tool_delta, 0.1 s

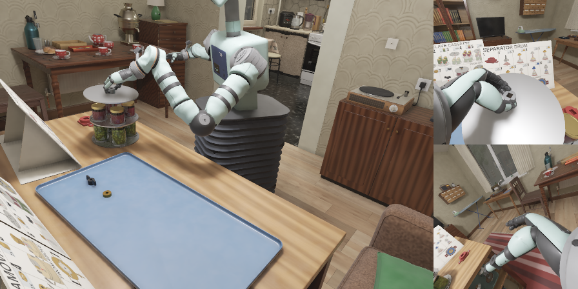R -263 384 1735, -46 29 -84, -85 11 51, 81, tips 13 -10 103, 18 89 104, 3 90 105. L -363 357 1098, -51 75 43, 65 0 76, 20, tips 12 -24 104, 17 -56 105, 4 -56 105. Base. Camera 607, 4 45 89, 100 -8 0

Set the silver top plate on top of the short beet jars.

R500500500500500500500 L534526528491500510485t504485495i500509498m500505498 B500500500
